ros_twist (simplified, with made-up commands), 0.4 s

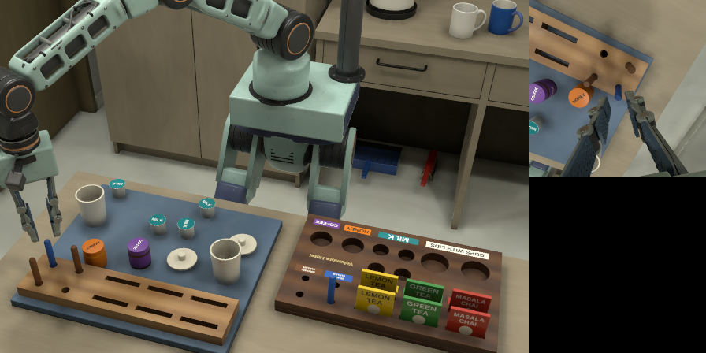R 607 -283 135, 0 1 -100, 64 -77 -1, 26. Base. Camera 1372 365 965, -76 -23 -61, -29 96 0

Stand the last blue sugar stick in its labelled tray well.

twist: {linear: {x: 0.003, y: -0.002, z: -0.055}, angular: {x: 0.00, y: 0.00, z: 0.00}}
gripper: {position: 0.026}
cmd_vel: {linear: {x: 0.000, y: 0.000}, angular: {z: 0.000}}
